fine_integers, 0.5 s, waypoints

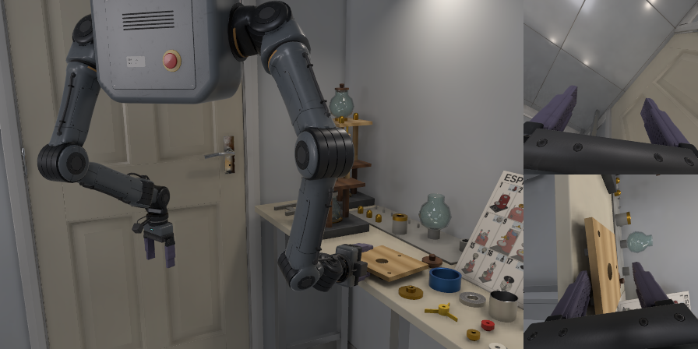R 177 -442 843, 94 -28 -20, 19 -5 98, 62. L 200 214 746, 0 0 -100, 34 94 0, 94. Base. Camera -1038 -653 1357, 90 37 -22, 38 -93 -2
17711,-44162,84311,14926,11129,9089,6186,19962,21448,74629,-5448,-30922,-27,9400,0,0,0

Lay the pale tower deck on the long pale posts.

18782,-44485,84307,14931,11130,9088,2186,19973,21475,74637,-5447,-30920,-27,9400,7,8,0
